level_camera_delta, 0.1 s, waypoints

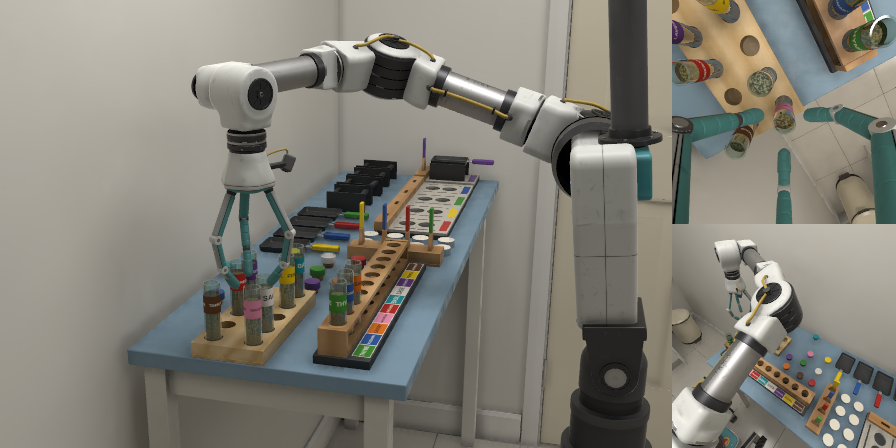R -133 479 1301, 0 100 0, 24 0 -97, 50, tips 0 -32 199, 27 15 199, -27 16 199. Base. Camera 1467, 0 29 96, 100 0 0

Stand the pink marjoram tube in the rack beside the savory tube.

R499524499500500500488t500508500i493496500m507496500 B500500500
